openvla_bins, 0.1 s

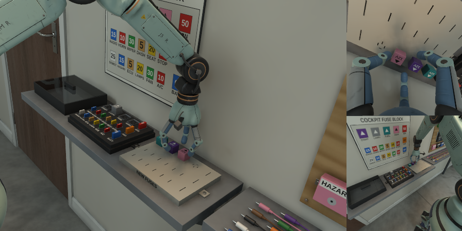R 24 93 949, -11 89 44, -70 -38 61, 63, tips 0 -40 146, 34 20 147, -34 19 146. Base. Camera 552, 11 -89 -44

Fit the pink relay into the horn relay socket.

128 131 129 128 128 128 97 128 129 128 128 128 128 128 128 128 128 128 128
